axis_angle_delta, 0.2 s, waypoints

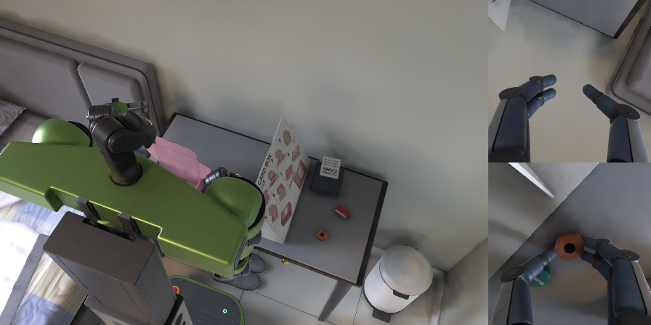R 473 -61 27, 0 0 -100, -81 58 0, 37, tips 0 -28 146, 12 28 147, -12 23 147. L 533 337 388, 80 -33 -50, 10 90 -43, 40, tips 0 29 145, 12 -28 147, -12 -28 146. Base. Camera -331 -396 1633, 51 19 -84, 36 -93 1

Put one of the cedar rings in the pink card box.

right position: 0.0 0.0 0.1; rotation: -0.11 -0.13 0.99 0.2; gripper: 1.8; thumb: 0.0 1.1 -0.3; index: 0.0 -0.8 -0.2; middle: 0.0 -0.4 -0.2
left position: 0.0 0.0 0.0; gripper: 4.0; thumb: 0.0 0.0 0.0; index: 0.0 0.1 0.0; middle: 0.0 0.0 0.0
base: 0.0 0.0 0.0
